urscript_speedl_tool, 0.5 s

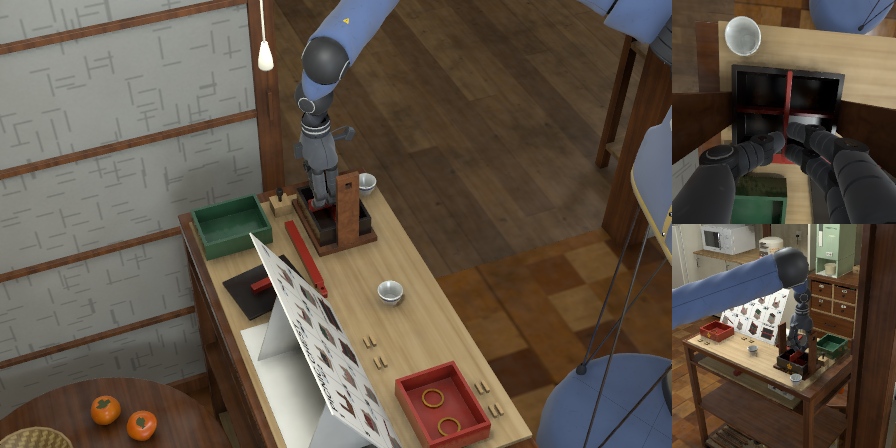R -49 1373 1491, 2 100 -1, 37 -2 -93, 0, tips 0 -10 176, 15 11 177, -15 11 178. Base. Camera 1478, -1 70 71, 100 1 0

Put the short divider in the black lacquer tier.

speedl(in_tool([0.000, 0.002, 0.022, -0.02, -0.05, 0.02]), a=5)
rq_move(255)
set_thumb([0.000, 0.000, 0.000])
set_index([0.000, 0.000, 0.000])
set_middle([0.000, 0.000, 0.000])
set_base([0.000, 0.000, 0.000])
